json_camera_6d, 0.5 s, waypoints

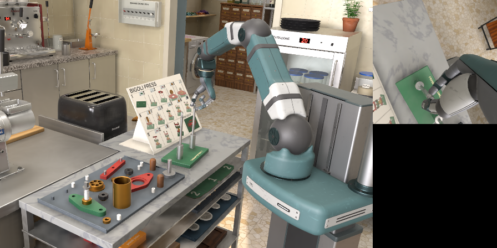R 38 -76 1620, -64 70 31, 76 63 14, 4, tips 15 33 125, 16 59 125, 7 45 64. Base. Camera 670, 6 -94 -33
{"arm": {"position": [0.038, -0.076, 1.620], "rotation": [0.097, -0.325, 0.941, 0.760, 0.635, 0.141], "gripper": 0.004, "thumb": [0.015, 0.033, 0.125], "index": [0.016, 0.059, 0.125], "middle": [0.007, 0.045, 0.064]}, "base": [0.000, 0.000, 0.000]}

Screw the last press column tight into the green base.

{"arm": {"position": [0.037, -0.075, 1.618], "rotation": [0.792, -0.160, 0.589, 0.451, 0.803, -0.389], "gripper": 0.000, "thumb": [0.017, 0.043, 0.122], "index": [0.017, 0.054, 0.123], "middle": [0.007, 0.045, 0.063]}, "base": [0.000, 0.000, 0.000]}
